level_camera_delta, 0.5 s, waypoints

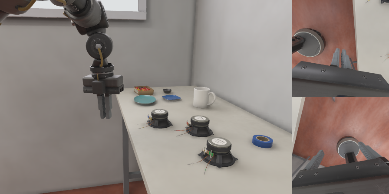R -212 131 164, 0 100 0, -54 0 -84, 110. L -122 235 639, 3 100 2, 98 -3 -21, 8. Camera 1192, 0 27 96, 100 -1 0

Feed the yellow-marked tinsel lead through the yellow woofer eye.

R500500500 L537510554508622500501
